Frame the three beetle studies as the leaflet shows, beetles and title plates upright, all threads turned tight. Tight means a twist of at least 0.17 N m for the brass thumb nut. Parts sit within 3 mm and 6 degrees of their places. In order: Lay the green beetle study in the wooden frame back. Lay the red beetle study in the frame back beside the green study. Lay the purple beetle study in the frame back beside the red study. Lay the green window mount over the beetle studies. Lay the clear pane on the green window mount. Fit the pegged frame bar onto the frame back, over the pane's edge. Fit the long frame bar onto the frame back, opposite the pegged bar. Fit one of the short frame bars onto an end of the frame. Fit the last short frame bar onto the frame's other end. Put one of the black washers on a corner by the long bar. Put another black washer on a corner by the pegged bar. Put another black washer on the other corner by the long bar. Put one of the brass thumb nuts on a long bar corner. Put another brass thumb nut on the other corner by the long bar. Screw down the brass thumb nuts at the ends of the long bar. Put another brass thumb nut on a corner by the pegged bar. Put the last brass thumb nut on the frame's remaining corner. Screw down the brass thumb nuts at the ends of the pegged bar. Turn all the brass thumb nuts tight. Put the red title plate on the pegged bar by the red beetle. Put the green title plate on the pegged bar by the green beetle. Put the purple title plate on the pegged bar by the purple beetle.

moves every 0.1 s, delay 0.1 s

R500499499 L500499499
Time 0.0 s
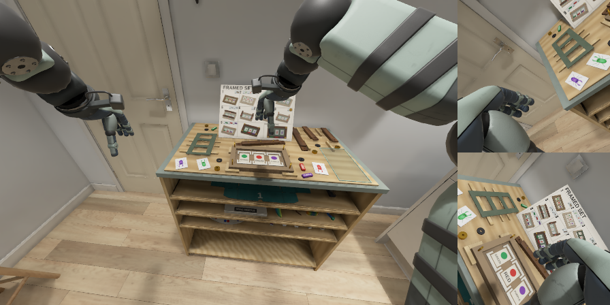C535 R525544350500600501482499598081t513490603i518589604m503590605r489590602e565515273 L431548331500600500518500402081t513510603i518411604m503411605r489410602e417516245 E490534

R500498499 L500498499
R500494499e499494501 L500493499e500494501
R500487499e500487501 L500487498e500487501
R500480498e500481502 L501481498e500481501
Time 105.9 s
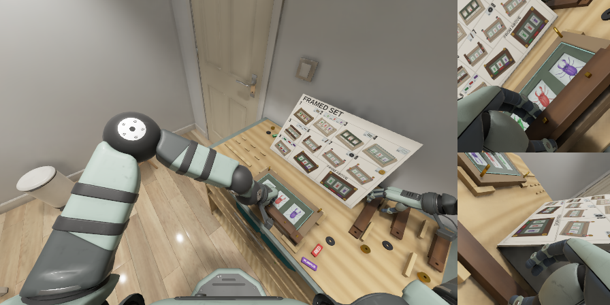C547 R635633308491599511439486578037t512515604i520564605m506564605r491534555e617549255 L533633309502600499421501439025t513481604i520444605m505444605r491464547e456545299 E500547

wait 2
L499499500499500498500
L499498501497500497500
L498498501
L498499501
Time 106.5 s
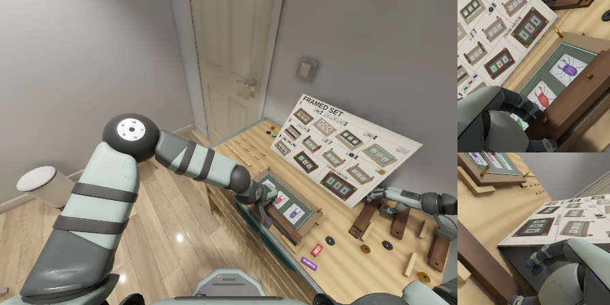C547 R635633308491599511439486578037t512515604i520564605m506564605r491534555e617549256 L533633309504600497421502439025t513481604i520444605m505444605r491464547e454546299 E500547

L497499500
hold
L497500499
L497499498
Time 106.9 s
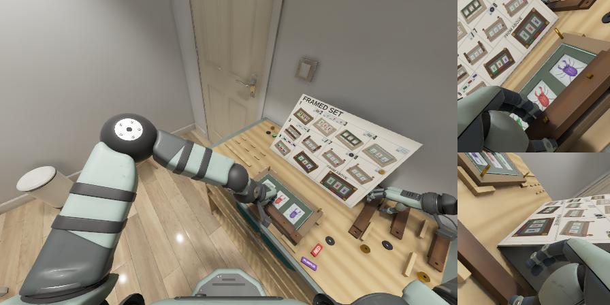C547 R635633308491599511439486578037t512515604i520564605m506564605r491534555e617549256 L533633310505600496421502439025t513481605i520444605m505444605r491464547e453546300 E500547

L498499497
L499499497
L500500497
L501500497
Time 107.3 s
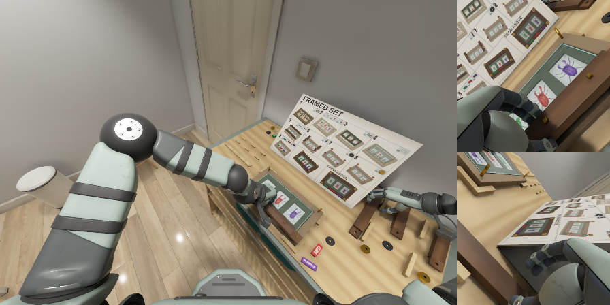C547 R635633308491599511439486578037t512515604i520564605m506564605r491534555e617549255 L533633309505600497421502439025t513480604i520444605m505444605r491464547e453546299 E500547

L501499498
L501499499
L501499500500500499500
L501499501
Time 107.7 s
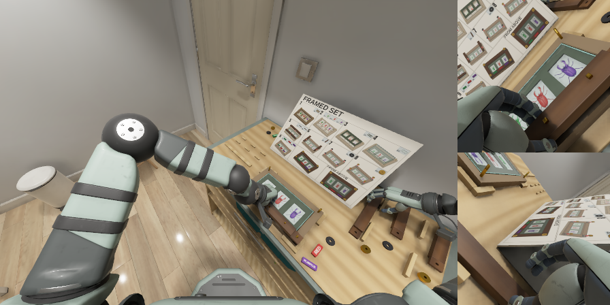C547 R636633308491599511439486578037t512515604i520564605m506564605r491534555e617549255 L534634309505600497421502439025t513480604i520444605m505444605r491464547e454546299 E500547

L500499501
L498499501
L498499500
L498499499
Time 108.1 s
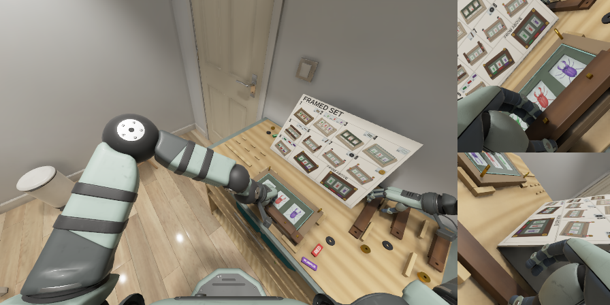C547 R636633308491599511439486578037t512515604i520564605m506564605r491534555e617549256 L534634309505600496421502439025t513481604i520444605m505444605r491464547e454546300 E500547

hold
hold
R501508501501499500500 L499502499
R503518502 L499506499
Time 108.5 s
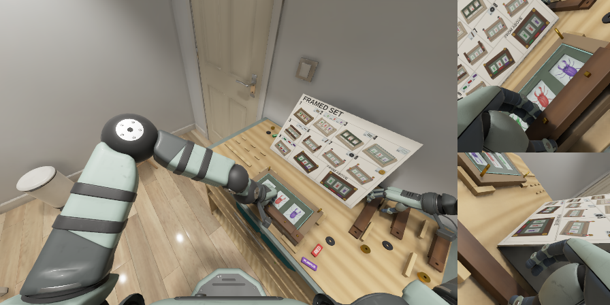C547 R635633308491599511439486578037t512515604i520564605m506564605r491534555e617549255 L533634309506600496421502439025t513481604i520444605m505444605r491464547e453546300 E500547

R503521501501499500500 L500507499
R501516500 L499505499
R499508499 L498503498
L497502498
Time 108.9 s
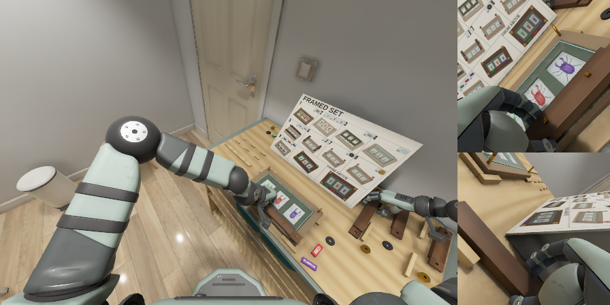C547 R637640309491599512438485577037t512515604i520564605m506564605r491534555e619556255 L533636309505600496421502439025t513481604i520444605m505444605r491464547e454548300 E500547

L498501498
hold
hold
hold
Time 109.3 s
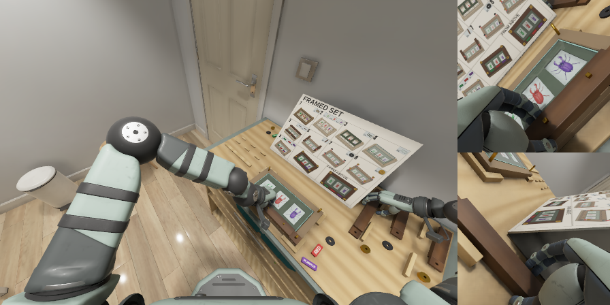C547 R637642309491599512437485577037t512514604i520564605m506564605r491534555e619556255 L533637309506600497421502439025t513481604i520444605m505444605r491464547e454548300 E500547

Rt500503500i500497500m500496500 Lt500486497i499507498m500506498
R498499499500501500500t500507500i500493500m500493500 Lt500501500i500501500m500501500
Rt500510500i500490500m500490500 Li500499500m500499500
Rt500511500i500490500m500495500 Lt500501500
R499498498501499500500t501504499i499499499m500498499 Li500499500m500499500e499503501
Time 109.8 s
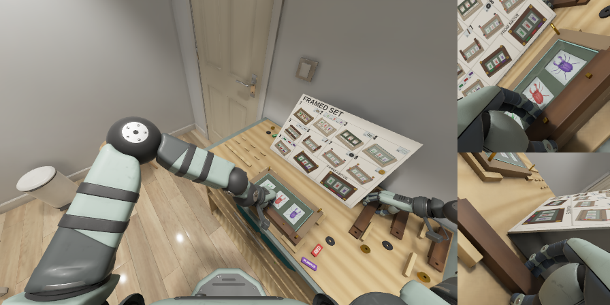C547 R637642309491599512438486577028t512519604i520559605m506559606r491534555e619556255 L533637309505600497421502439028t513482605i520442606m505443606r491464547e454548300 E500547

R499499498t502514496i499496498m499495497r500500498 L499497499t500501500
Rt503523492i498491496m499490495 L499492499t500504500i500496500m500496500
R498497499t502523492r500500497 L497486500t500506500i500491499m500491499r500501504
R498491499t502524492i499487497m500487496 L488483502500499500500i500492500r500502505
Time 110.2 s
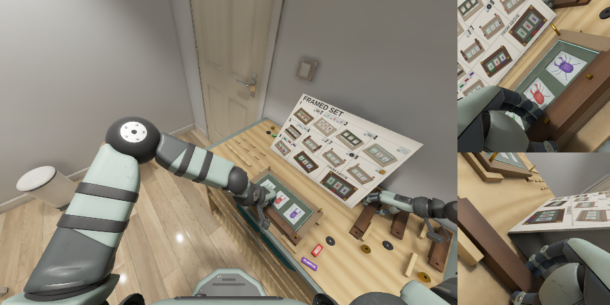C547 R637642309491599512437485577025t513520604i520558605m505558605r491534554e619556255 L533636309505600496421502439031t513484605i520441606m505441606r491464547e453548300 E500547

R499484497r500500498 L475483505500498501500t500503500i500495500m500495500r500502506
R499478487r500500498 L458486509501497501500m500499500r500501505
R496476476r500500498 L444490512501495501500e449494495
R483479466499499500500 L437491514500495501500
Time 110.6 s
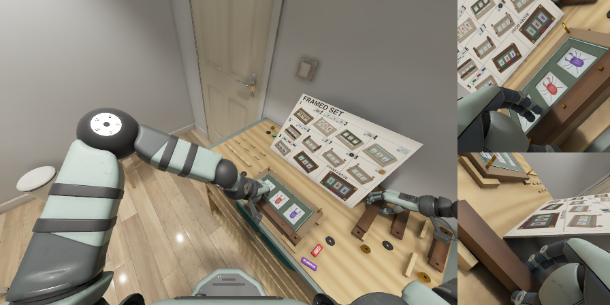C547 R637636307491599512438485577025t513520604i520558605m506558605r491534552e618552254 L523629311505600497422502437043t512488605i520433606m505433605r491466553e443542298 E500547

R470483461500498500500r500501498 L436491515500495501500
R459486459500497500500 L437492515500495501500
R453489459500497500500e478469509 L437492515501494501500
R451490459500496500500r500501498e479470502 L437492515501494501500
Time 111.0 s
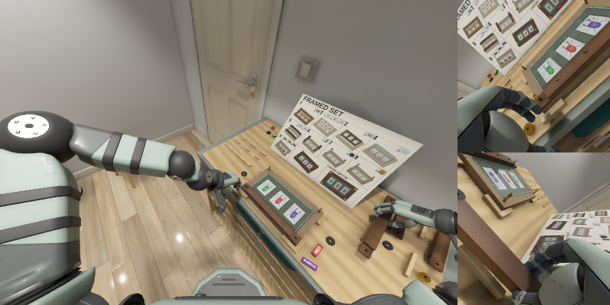C547 R627629292491599512436485575025t513520604i520557605m506558605r491535549e612539256 L498626318504600498428501431043t512489605i520433606m505433605r491466555e419541292 E500547

R450490462500495500500e480475502 L437492514500495501500
R452491472499489500500 L438491514500495501500
R454493486499482500500 L438491515501495502500
R457495501499474500500 L437492516501495502500e464514465
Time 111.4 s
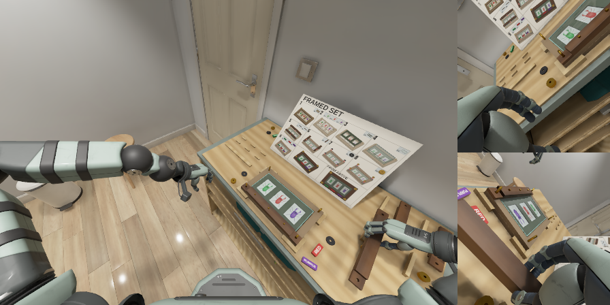C547 R607626278491599512430486570025t513520604i520557605m506558605r491535548e603528259 L472623325503600499433501426043t512489605i520433606m505433605r491466555e398543279 E500547

R460496513499469500500 L438493516500494501500
R461496519499465500500 L440493514500494501500
R462496522499464501500 L444492512500495501500
R463497525500465501500 L456493509501497501500
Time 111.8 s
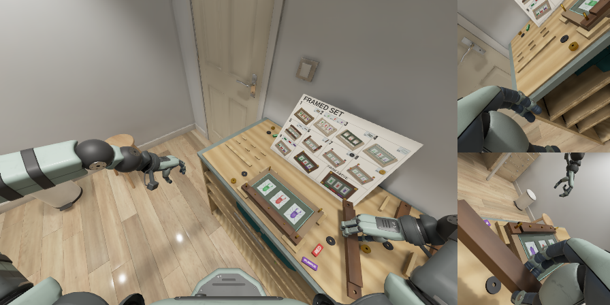C547 R590624281489599506407487534025t513520604i520557605m506558605r491535547e592525271 L446620331502600499439501421043t512489605i520433606m505433605r491466555e384549265 E500547

R465498530500467501500 L470495506501498501500
R469499536500471501500e480506519 L485498503500498501500
R473501541500474501500e490509514
R476502547501476500500e496516516
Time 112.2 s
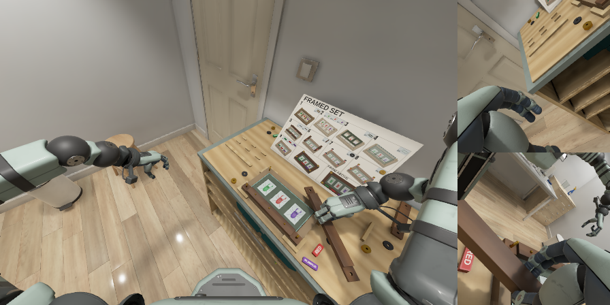C547 R575623294486599499402486487025t513520604i520557605m506558605r491535547e580527281 L432618334501600500442501418043t512489605i520433606m505433605r491466555e381552259 E500547

R476503552501477500500
R476503553500478500500
R477504550500480500500
R482503541500484500500
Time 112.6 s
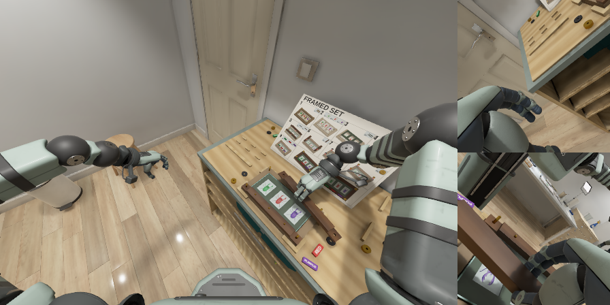C547 R564625315488599494412486454025t513520604i520557605m506558605r491535547e579536289 L432618334501600500443500418043t512489605i520433606m505433605r491466555e381552259 E500547

R488501529501488501500
R494500515501494501500
hold
hold
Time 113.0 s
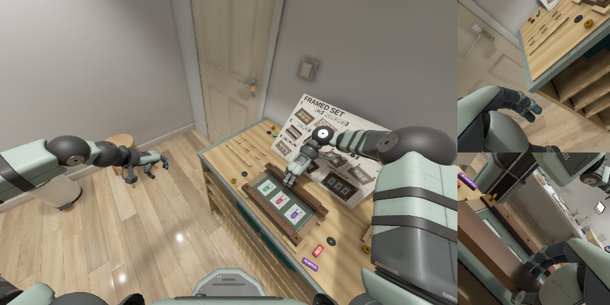C548 R559626328489599491422486439025t512520604i520557605m506558605r491535547e583549293 L432618334501600500443500418043t512489605i520433606m505433605r491466555e381552258 E500547

R500499498
hold
hold
R501500498 L501499499
R502500498 L501499499
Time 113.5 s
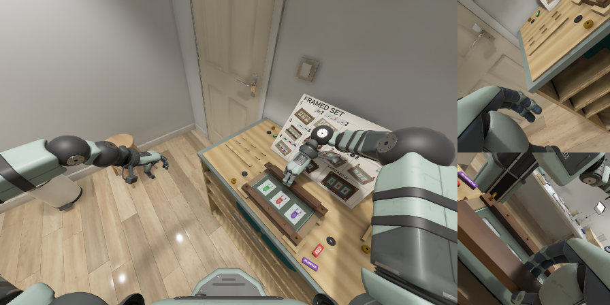C548 R558626328489599492422486439025t512520604i520557605m506558605r491535547e583550294 L432618334501600500443500418043t512489605i520433606m505433605r491466555e381552258 E500547

L501499499
R501500498
R500500498
hold
R502501501500500498500
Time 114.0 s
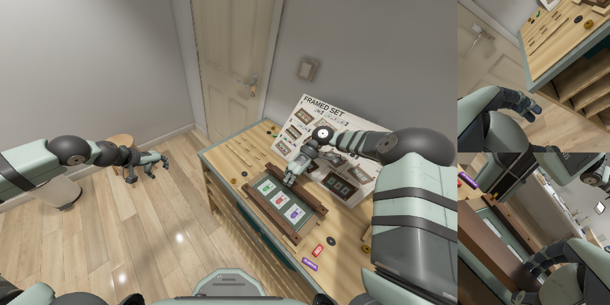C548 R559626328489599492422486439025t512520604i520557605m506558605r491535547e583550294 L432618334501600500443500418043t512489605i520433606m505433605r491466555e381552259 E500547

R507503505499500496500
R509504506
R506502503500501499500
R502501500 L501499499
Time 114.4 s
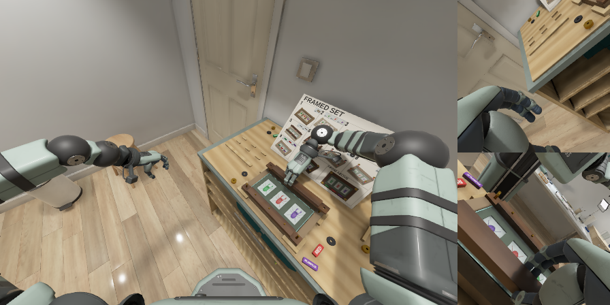C548 R561627330492599491422488439025t512520604i520557605m506558605r491535547e584553294 L432618334501600500443500418043t512489605i520433606m505433605r491466555e381552259 E500547

R500501498
R499503498
R499506498
R500505499
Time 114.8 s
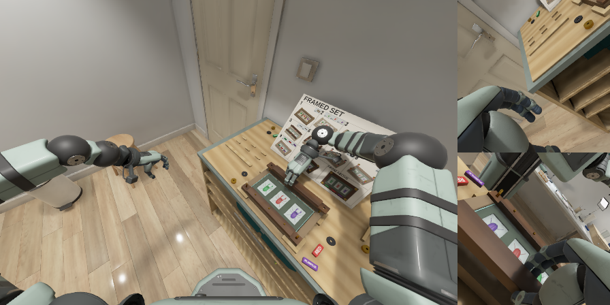C547 R562628330492599491421488440025t512520604i520557605m506558605r491535547e584553295 L432618334501600500443500418043t512489605i520433606m505433605r491466555e381552259 E500547

hold
hold
R500500498
hold
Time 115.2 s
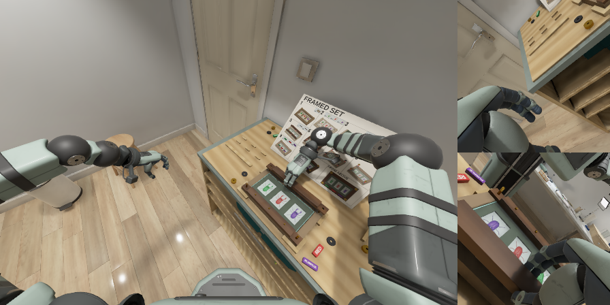C548 R562630330492599491421488440025t512520604i520557605m506558605r491535547e584554295 L432618334501600500443500418043t512489605i520433606m505433605r491466555e381552259 E500547

R500501498
R500503498
R500505498
R500506498
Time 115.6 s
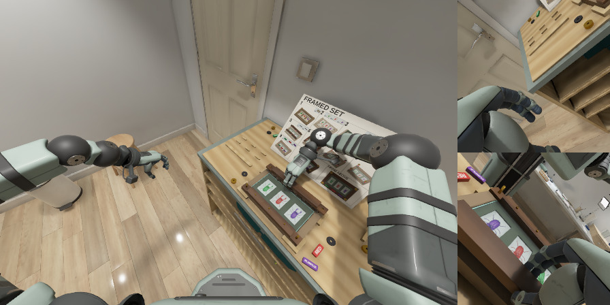C548 R562631330492599491421488440025t512520604i520557605m506558605r491535547e584555295 L432618334501600500443500418043t512489605i520433606m505433605r491466555e381552259 E500547

R500505498
hold
hold
hold
R501502499
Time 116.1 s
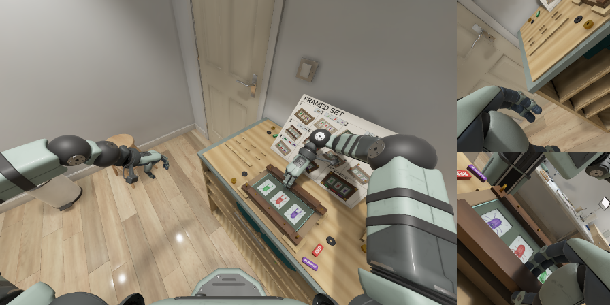C547 R561632331492599491421489440025t512520604i520557605m506558605r491535547e584555296 L433618334501600500443500418043t512489605i520433606m505433605r491466555e381552259 E500547

hold
R500502500
hold
R499501499t503524491r500501499
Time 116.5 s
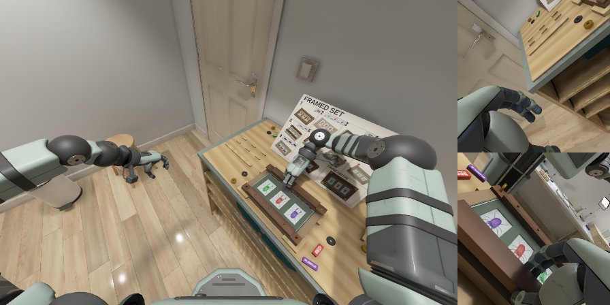C547 R561632331492599491421488440025t512520604i520557605m506558605r491535547e584556296 L432618334501600500443500418043t512489605i520433606m505433605r491466555e381552259 E500547

R498499498
R498498497
R499499496
R500499496
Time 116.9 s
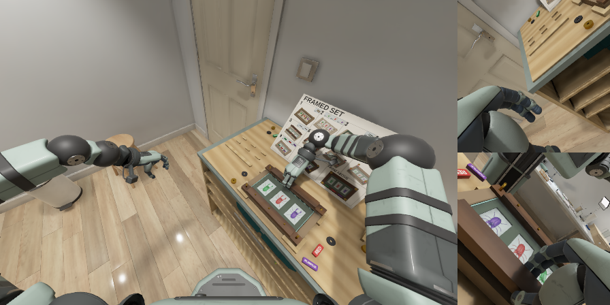C548 R561632331492599491421488440025t513520604i520557605m506557605r491536547e583556296 L432618334501600500443500418043t512489605i520433606m505433605r491466555e381552259 E500547

R501499496
R502499496
R502500497
R503500497
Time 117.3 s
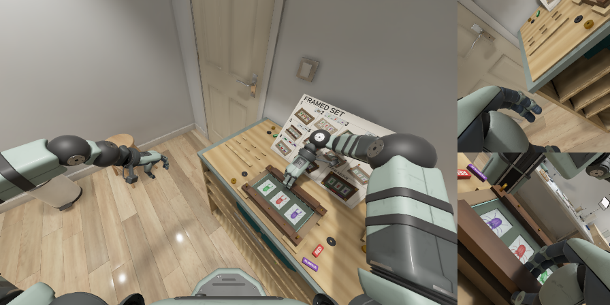C548 R561632330492599491421488440025t512520604i520557605m506557605r491536547e583555295 L432618334501600500443500418043t512489605i520433606m505433605r491466555e381551258 E500547

R503500498
R503500499
R503500500
hold
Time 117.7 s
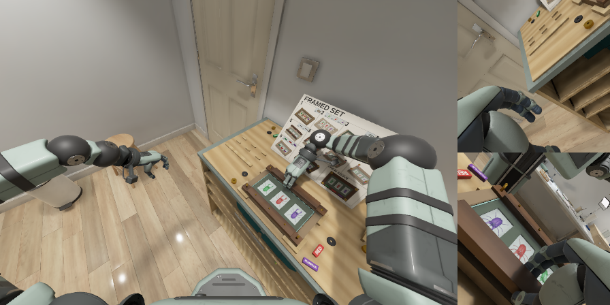C548 R562632330492599491421488440025t512520604i520557605m506557605r491536547e584556296 L433618334501600500443500418043t512489605i520433606m505433605r491466555e381552258 E500547

R500500499500500500500
hold
R500501498
hold
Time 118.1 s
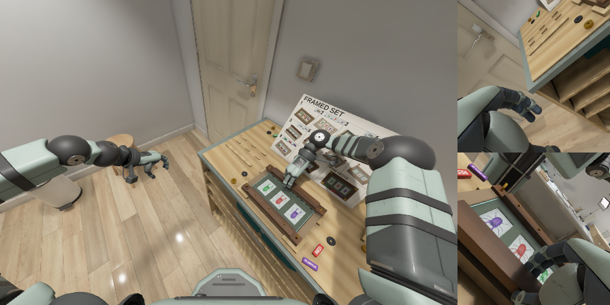C548 R562633330492599491421488440025t513520604i520557605m506557605r491536547e584556296 L432618334501600500443500418043t512489605i520433606m505433605r491466555e381552259 E500547

hold
hold
R500502498499500500500
R500505498
R501506499
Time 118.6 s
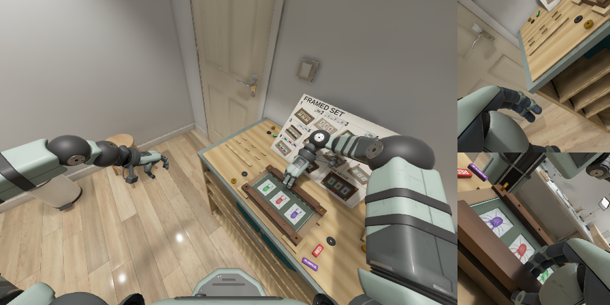C548 R561633330492599490421488440025t513520604i520557605m506557605r491536547e584557296 L432618334501600500443500418043t512489605i520433606m505433605r491466555e381552259 E500547

R501506499
R501504499
R501502499
R502501499
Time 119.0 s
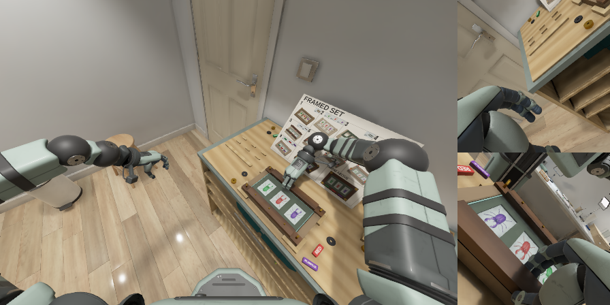C548 R562636331492599490421487440025t513520604i520557605m506557605r491536547e584559296 L432618334501600500443500418043t512489605i520433606m505433605r491466555e381552259 E500547

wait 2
R501500499t502512497i499494498m499494498
Rt500499500i500499500m500499500
Ri500501500m500501500
Rt500499500
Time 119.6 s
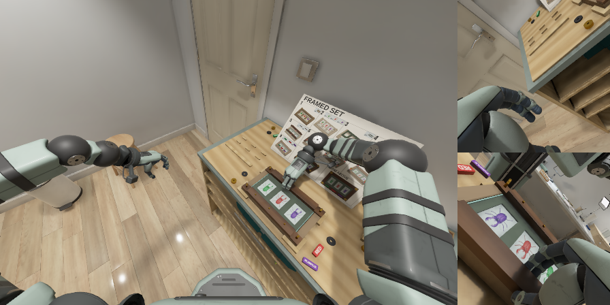C547 R562636331492599490421487440026t513520604i521558605m506559606r491536547e584560297 L433618334501600500443500418043t512489605i520433606m505433605r491466555e381552259 E500547

hold
R501498499t500499500i500501500m500501500
R501492498t500495500i500504500m500504500
R502486498t500493500i499508499m500508499r500499504
R510482495500504499500m499507499
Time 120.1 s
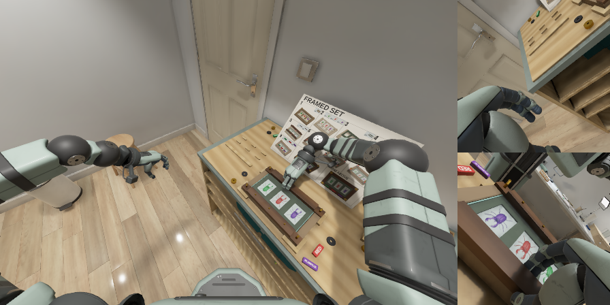C548 R562635331492599490421487440031t512518604i521561606m506561606r491536547e584559296 L432618334501600500443500418043t512489605i520433606m505433605r491466555e381551259 E500547

R522481490501510498500i499504500m499504500r500499504
R539481484502517496500m499500500r500499505
R551483479502523495500i500499500m500499500
R557484477502526495500t500500501r500499504
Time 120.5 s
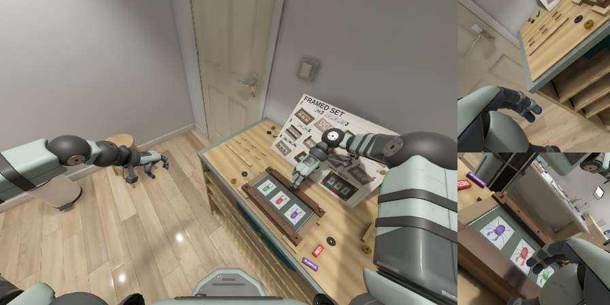C548 R571628328494600492413491451043t512512604i520568605m505568605r491535551e588549291 L433618334501600500443500418043t512489605i520433606m505433605r491466555e381552258 E500547

R559484477503526495500
R559484478503526495500
R558484478503527495500
R558485478504527496500
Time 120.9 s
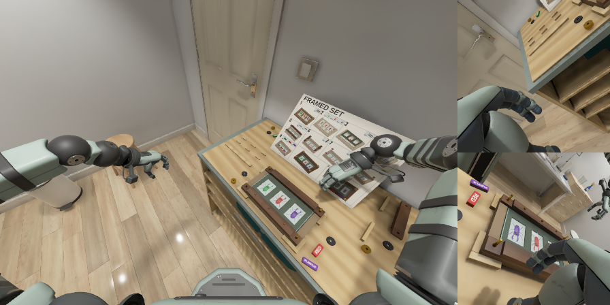C547 R596621319499600498401499487042t512512605i520566605m505567605r491534555e596538280 L432618334501600500443500418043t512489605i520433606m505433605r491466555e381552259 E500547

R558484478504526496500
R558484478504526496500
R558484479505526496500
R558485479505526497500
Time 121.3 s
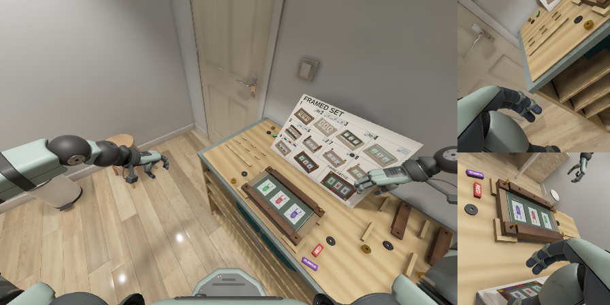C547 R621614310504600503403504526042t512512605i520566605m505567605r491534555e605534265 L432618334501600500443500418043t512489605i520433606m505433605r491466555e381552259 E500547

R557485479506526497500
R555489479506525498500
R549496481505523498500
R537514486504517499500e514521490
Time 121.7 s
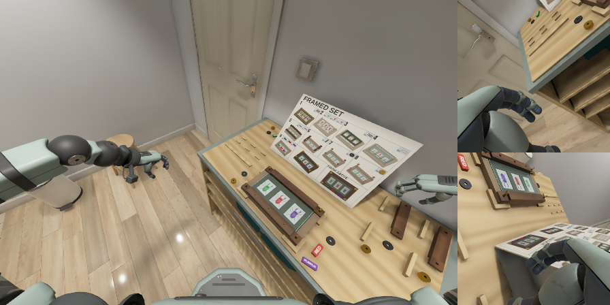C547 R645608302510599509420503560042t512512605i520566605m505567605r491534555e613537250 L432618334501600500443500418043t512489605i520433606m505433605r491466555e381552259 E500547

R523530491503511499500e512524503
R511545495
R503550498
R499543498
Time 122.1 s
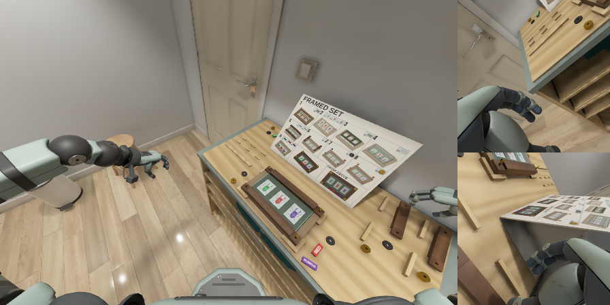C547 R657620298512599511432500574042t512512605i520566605m505567605r491534555e619546248 L432618334500600500443500418043t512489605i520433606m505433605r491466555e381552260 E500547

R499530498501500499500
R499515498
hold
hold
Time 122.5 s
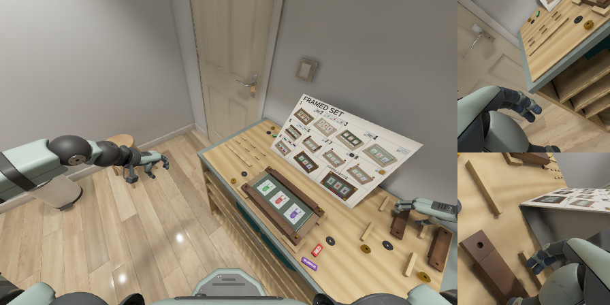C547 R657634298513599511432500574042t512512605i520566605m505567605r491534555e621554250 L432618334500600500443500418043t512489605i520433606m505433605r491466555e380552259 E500547

hold
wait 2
R498498500
hold
R498498499
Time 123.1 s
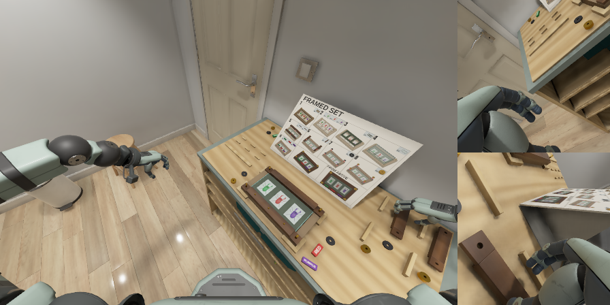C547 R657634298513598512432500574042t512512605i520566605m505567605r491534555e621554250 L432618334500600500443500418043t512489605i520433606m505433605r491466555e381552259 E500547

hold
hold
hold
R502509500
R504518500501500499500
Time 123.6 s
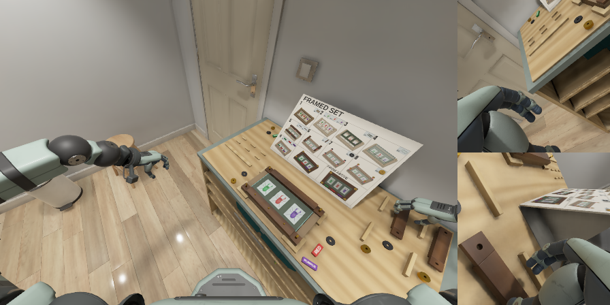C547 R656634298513598512432500574042t512512605i520566605m505567605r491534555e621553250 L432618334500600500443500418043t512489605i520433606m505433605r491466555e381552259 E500547

R503521499
R501516500
R500509499
hold
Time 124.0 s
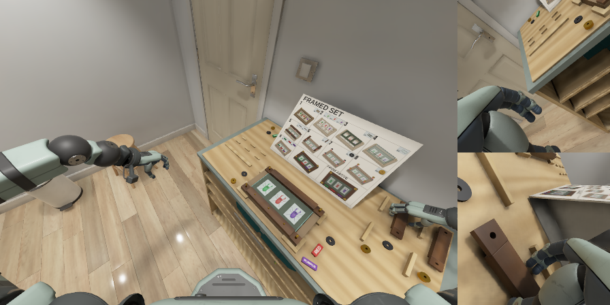C547 R658642299514598512432500574042t512512605i520566605m505567605r491534555e622559250 L432618334500600500443500418043t512489605i520433606m505433605r491466555e380552259 E500547

hold
R499500499i500500501
Rt500502499i500499500m500498500
R499500499500501500500t500505499i500496500m500495500
Rt500508500i500492500m500492500
Rt500510500i500489500m500490500
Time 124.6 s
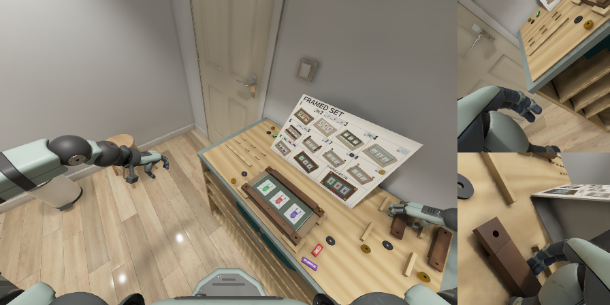C547 R658642299513598513433500574039t512514604i519566605m505565605r491534555e623560250 L432618334501600500443500418043t512489605i520433606m505433605r491466555e381552259 E500547

Rt500511500i500488500m500489500
R500500498t500497500i500489500m500498500
Rt501508498i500499499m500496498r500500499
Rt502519494i499496498m499492496r500500497
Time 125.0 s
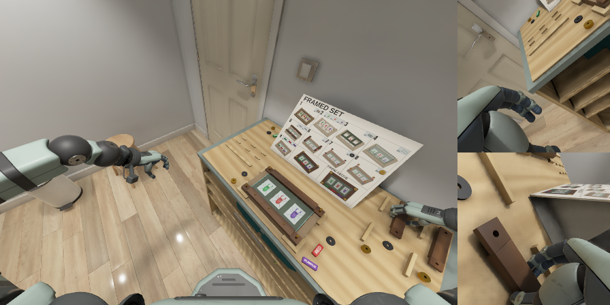C547 R658642299513598513433500574027t512519605i520558606m506558606r491534555e623560250 L432618334501600500443500418043t512489605i520433606m505433605r491466555e381552259 E500547

Rt503528490i499493496m499489495
Rt502525491i499491497
R500498499i499488497m500486495r500500498
R500493499t501523492r500500498
